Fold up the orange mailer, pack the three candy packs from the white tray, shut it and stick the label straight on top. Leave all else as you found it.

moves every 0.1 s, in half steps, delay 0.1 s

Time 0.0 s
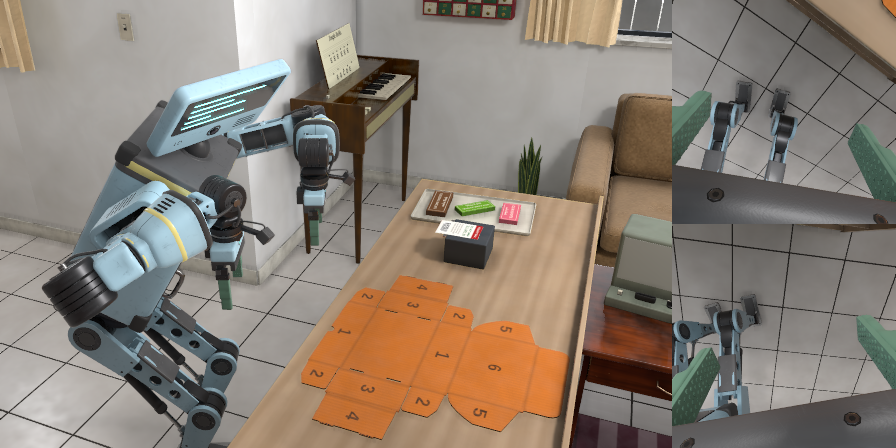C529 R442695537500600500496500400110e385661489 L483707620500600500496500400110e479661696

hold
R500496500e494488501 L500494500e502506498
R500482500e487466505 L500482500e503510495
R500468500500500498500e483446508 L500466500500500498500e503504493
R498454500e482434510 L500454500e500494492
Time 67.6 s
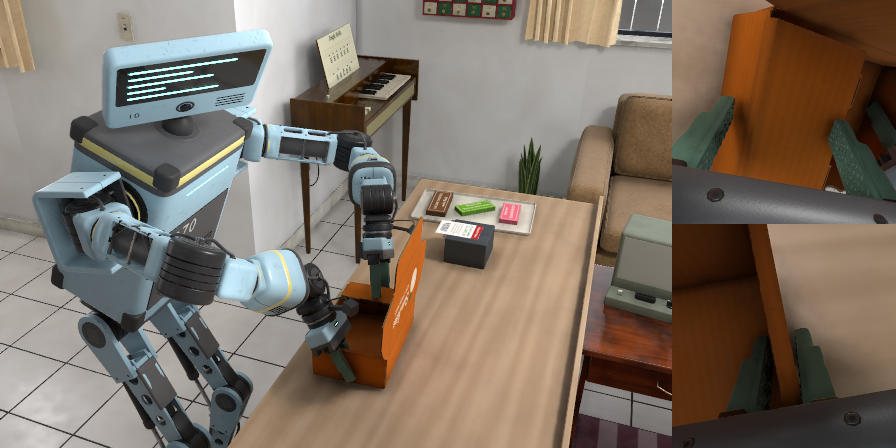C529 R504732513545584469467484407019e437645479 L521719563511590459469464412073e508668663

L505522497531494473495
L506524499529494473500
L506524501528496471494
L510524506528498471500e501486449
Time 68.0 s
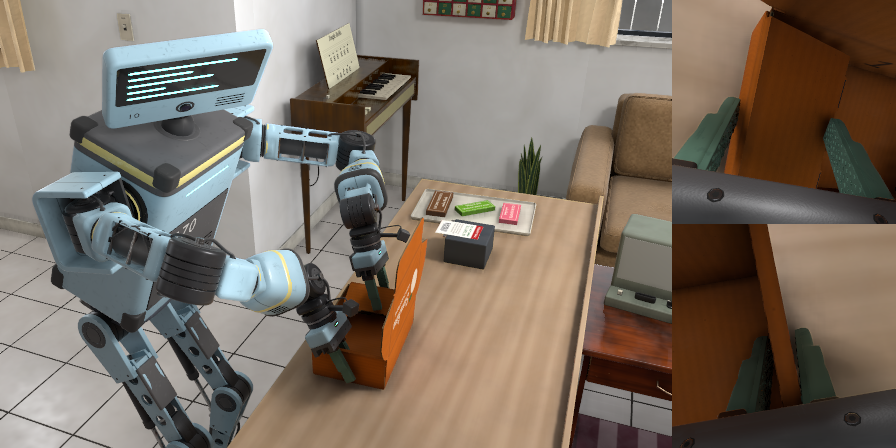C529 R504732513545584469467484407020e437645479 L522722563530593477468487406062e509665652

L510526508526500472494
L514524515526500470500
L515522521528500471494
L514516526527502475500
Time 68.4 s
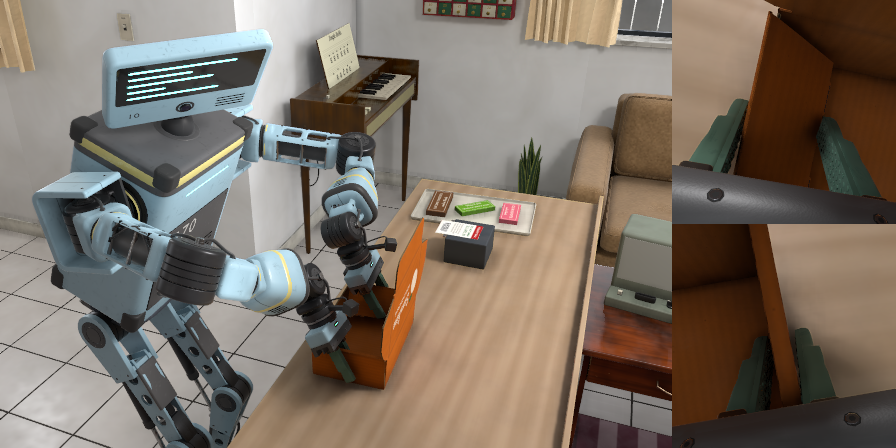C529 R504732513545584469467484407019e437645479 L524727566550587496468514406050e508664642

L514510526524502480494
L511504522515500486500
L510500516507500492494
L508500510
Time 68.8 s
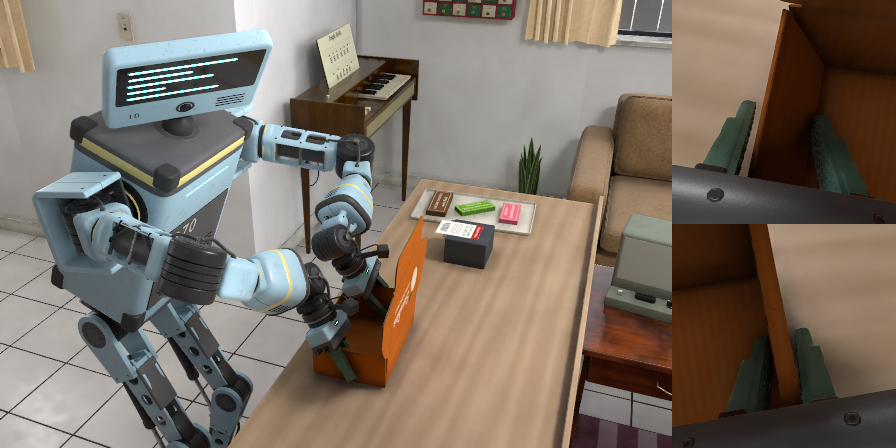C529 R504731514546583469467484407020e438646479 L526729569559581504468528409039e508663640

L506500507502500500494
L505500505
L505500505502498500494
hold
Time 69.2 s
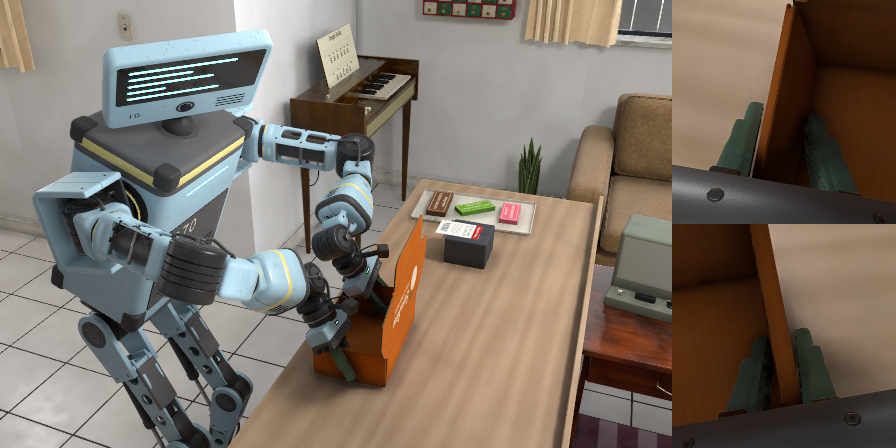C529 R504731514546583470467484407020e438646479 L526729570559581505468528410029e508663640

L502500502502498500494
hold
L500500502502500500494
hold
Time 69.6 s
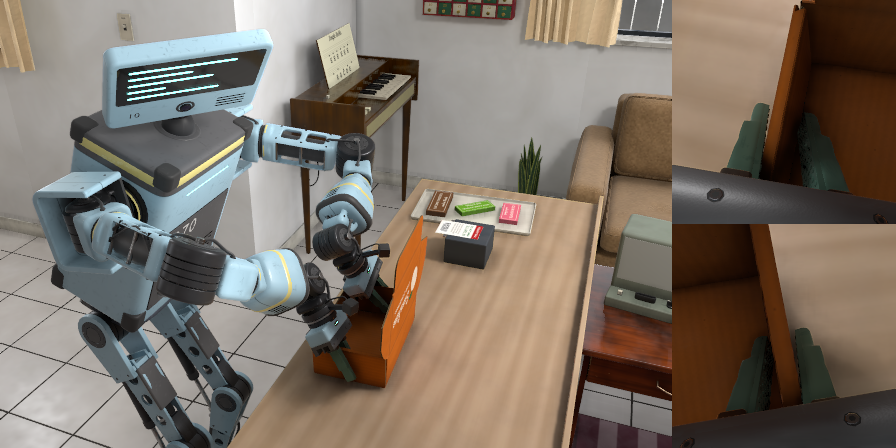C529 R504732514546583470467484407020e437646478 L527728570558581504467528410022e508663641

L502500500500498498494
L502502500496498499500e501496504
L502502500492498502500
L502502500490498502494
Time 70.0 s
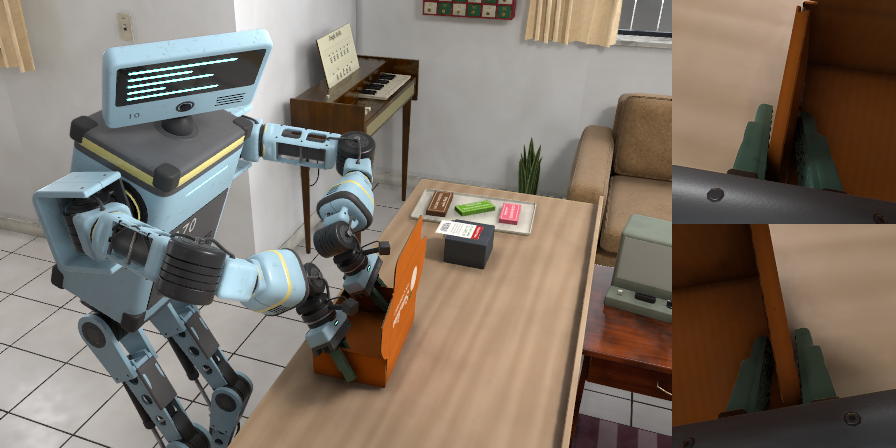C529 R504731514546583470467484407020e437645479 L526729570556583499467521408018e509663644

L502502500492496502500
L502502500498496498494
L502500500502498498500
hold
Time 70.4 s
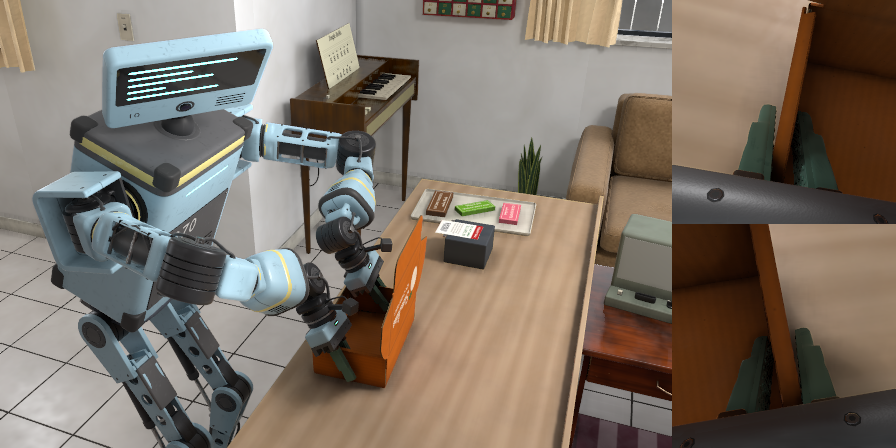C529 R504731514546583470467484407020e437645479 L526728570554584493467514407014e509664647

L502502502
L502504502
L502510502505498497509
L502518502
L504522501
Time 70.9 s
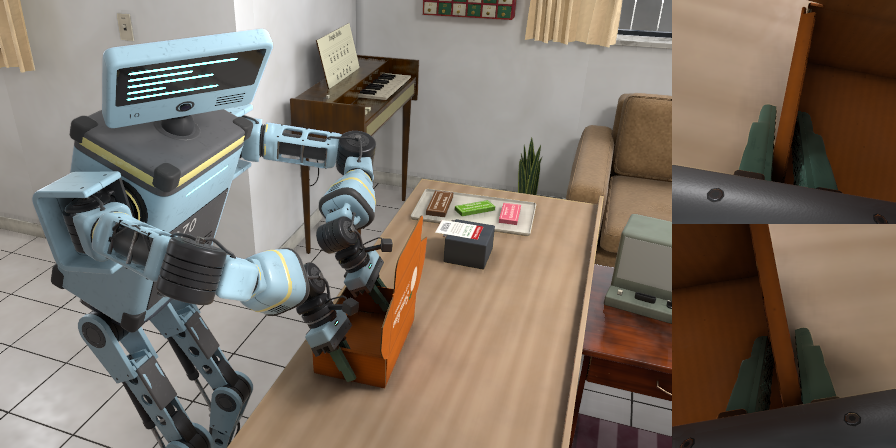C529 R504732514546583469467483407019e438645479 L526730570554584493467514407015e509665647

R500508498 L506526501505498495509
R505512495 L507534503
R509518494497496497500 L509540502
R514524491 L509548502
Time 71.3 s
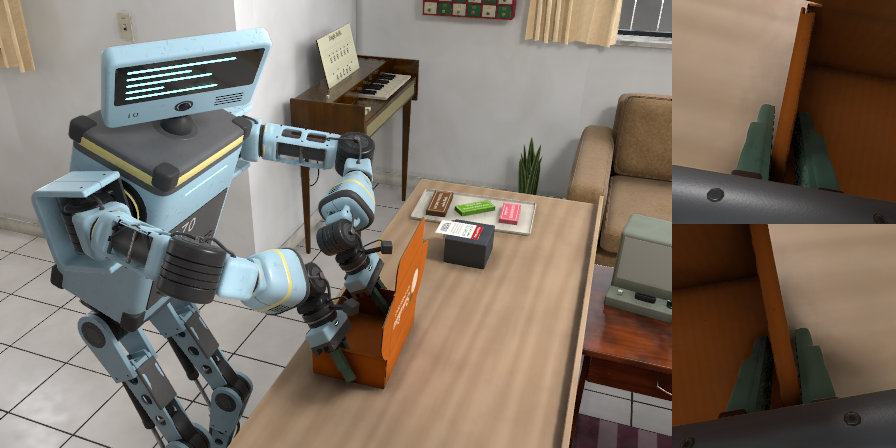C529 R504732514545584469467483407019e438646479 L526730570555583493466515407016e508665646

R518530490 L511554502506496499509
R520536487 L511558502
R518540488498498498500 L511554502506498501509
L510554500
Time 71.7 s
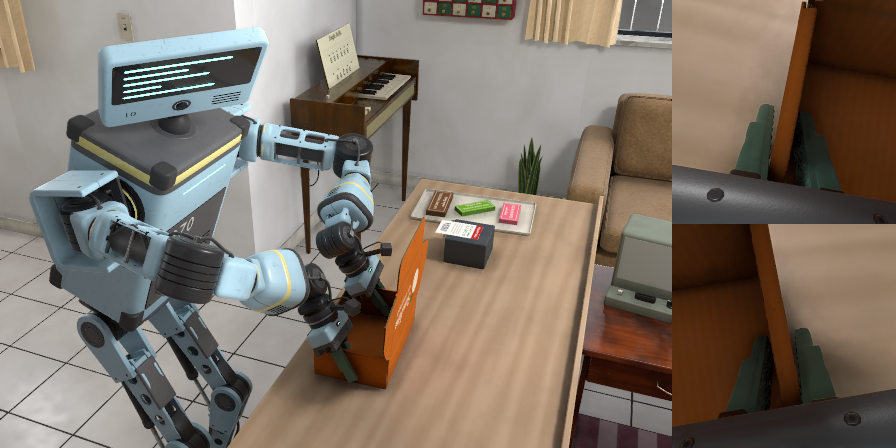C529 R505732514546584470468484407019e438646479 L527732570555583494467515407018e508667646

R518538488 L510548500e498514490
R514530489e505508505 L508536500
R514520491 L506526501
R512512491 L504516501
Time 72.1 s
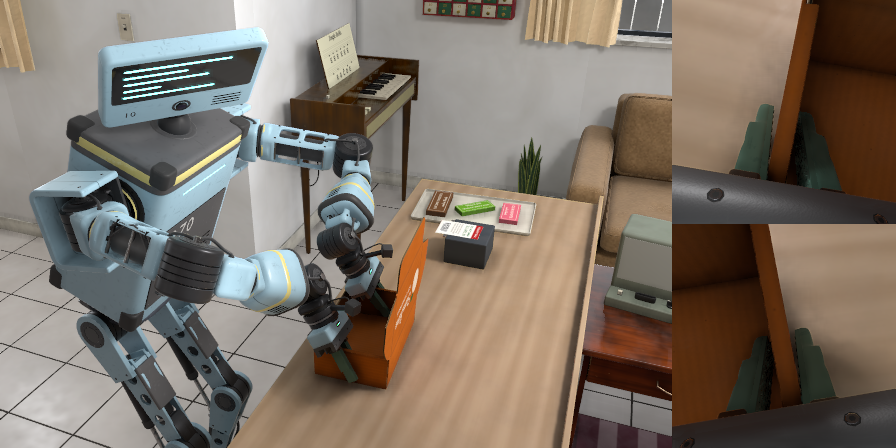C529 R505732514546584470469483406019e438645479 L527732570555584495468515407018e508666645

R505506495 L502508500
L500506500
R505504495
hold
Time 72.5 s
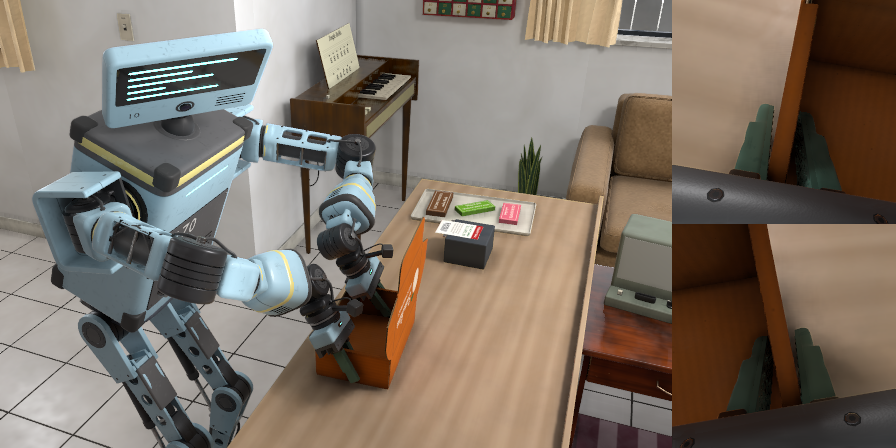C529 R506732513546584470469484406019e438645479 L527732570555584496469516406018e508666645

hold
R501502496 L500502500502502498510
R501498496498500498517 L500500500502502498518
R502496498 L498496500
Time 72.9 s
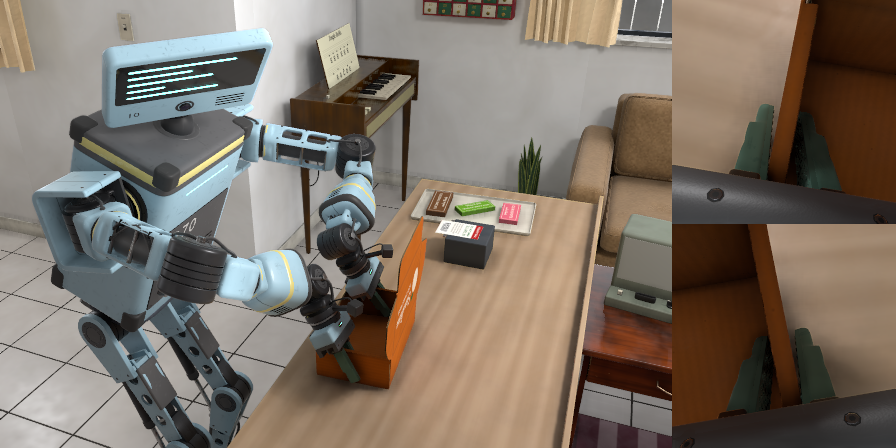C529 R506732513546584470469484406019e438645479 L527732570555583496469516406026e508665645

R498492500 L496494501502502500500
R493476504507502503500 L492476500497502507500
R485458507514502509500 L484458503495500515500
R478442511520502514500e471456482 L477442505493498524500
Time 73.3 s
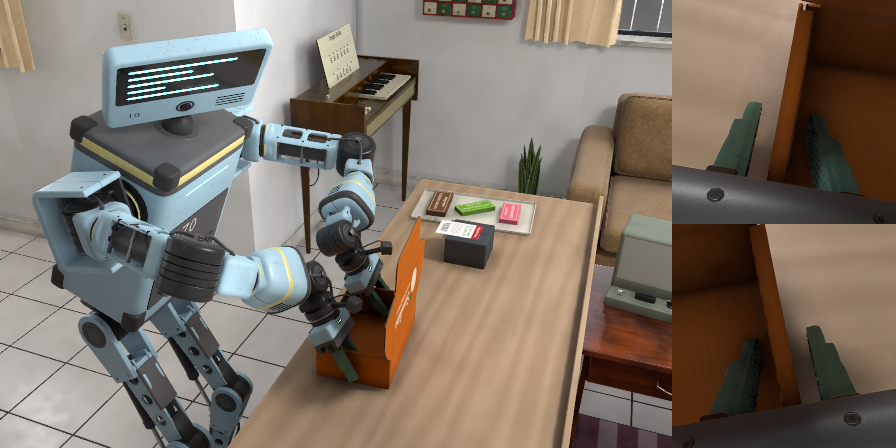C529 R505727513545585472469486406036e435641477 L526728570552585495467514407036e509663648

R472432510524502517500e465454479 L473432508490498529503
R463432498525502519500e450462470 L477432528493498532500e503464549
R449440483521502520497 L487440550497498531509
R436454463515500519496 L501454580503498530500
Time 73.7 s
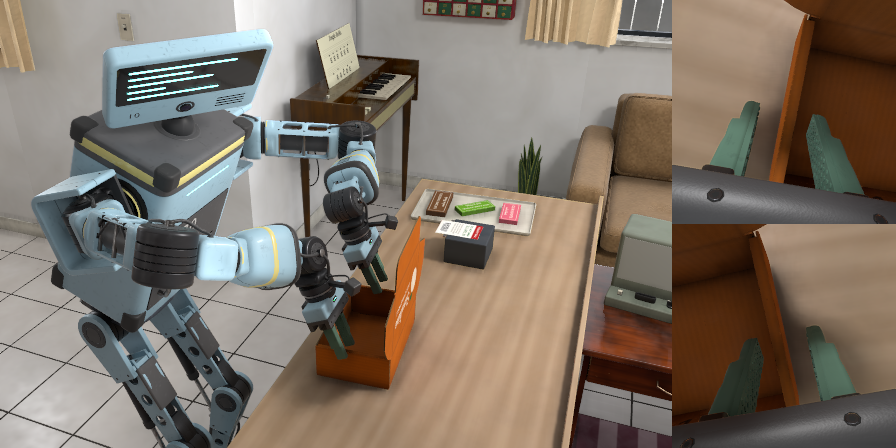C529 R498712513533594487468498405036e424632470 L521713575533594490467502406045e509655658

R427472447510500518500 L511472604508500529508
R425476439506500519500 L518476611510500526500
R423476437506500519500e421494466 L521474612510500526507e479484582
R423476437506500517500 L525474611509500523500e476482577
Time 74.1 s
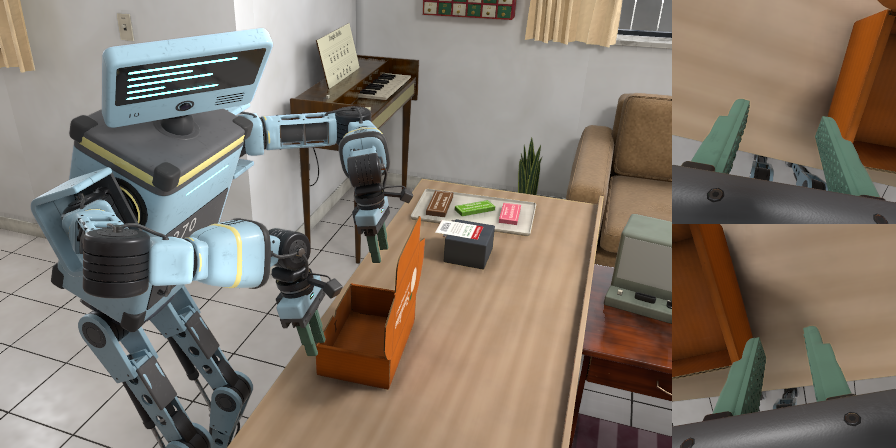C529 R482705502519598494469500405032e407631461 L523705597512599495467499405060e506653678

R423476437504500518500 L533474611506500519508e473488572
R424476435504502518500 L547474608505502511500e470492568
R427476438506502517497 L560476603503502505507e473492553
R435480447503500516500 L565476600e475494544
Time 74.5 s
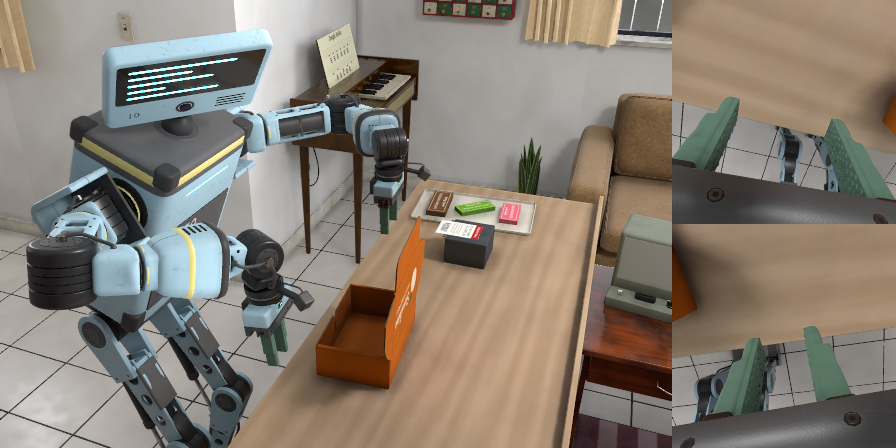C529 R463698486506600499468501405029e389633456 L534698624500600499466499406076e499650693

R449484456503500512500 L569476599502502500507e478492538
R470494476502500508500 L569478599
R490498492 L569476599500502500507
L572474601500502500500
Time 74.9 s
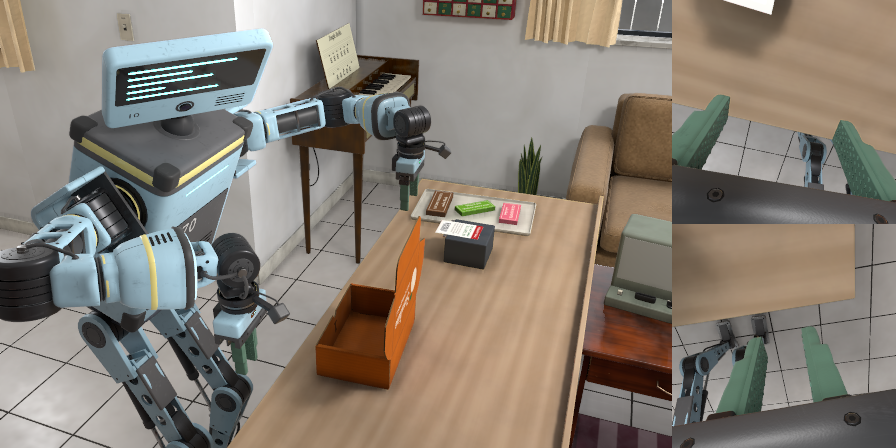C529 R455696481500600501469501405029e382635455 L547693644500600499465499406089e495649700

L570476601502502500508
L569476599502502500500e501486496
L569476597502502498507e506482489
L563476590502502498500
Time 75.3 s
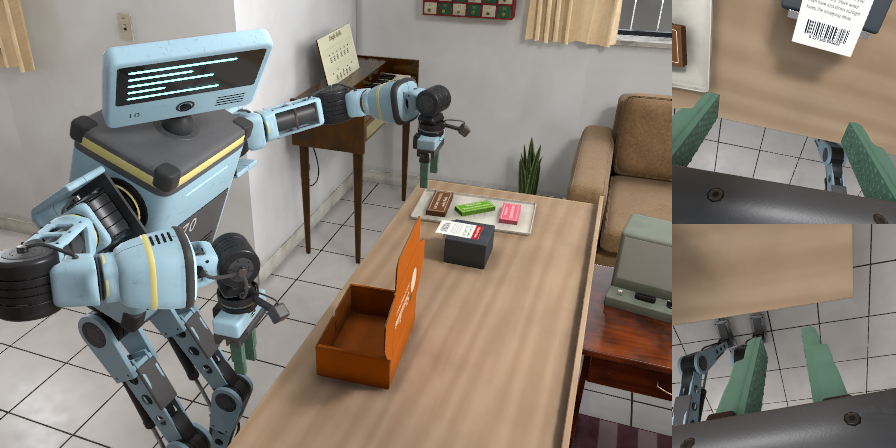C529 R455696480500600500469500405029e382635455 L562688666499600499464499407104e495646700

L559480581502502500500
L553482570502502500505
L544486558
L537488547502502498500
